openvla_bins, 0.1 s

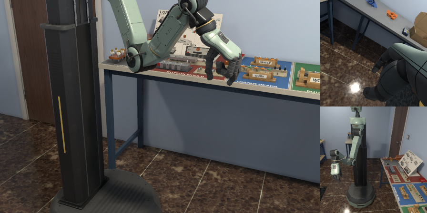R 197 -92 1095, -8 84 54, 90 29 -32, 29, tips 20 21 149, 20 86 150, 8 53 90, -13 48 80. Base. Camera 555, 2 -92 -40

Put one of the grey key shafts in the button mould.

139 125 142 129 129 129 35 128 130 128 128 125 128 128 128 128 128 128 128 128 128 128
